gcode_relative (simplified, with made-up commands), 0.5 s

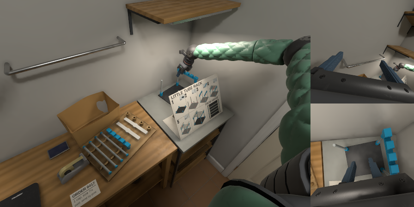R 906 -537 213, 34 13 -93, 38 -93 1, 37. L 619 331 680, 91 -40 -7, -39 -92 6, 110. Base. Head -22 45. Camera 136 -30 810, 65 -26 -71, -37 -93 0

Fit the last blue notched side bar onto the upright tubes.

T1 G91 G1 X-42.0 Y111.0 Z-4.5 A-0.8 B1.6 C2.1 S37.2
T2 G91 G1 X0.4 Y0.7 Z-0.3
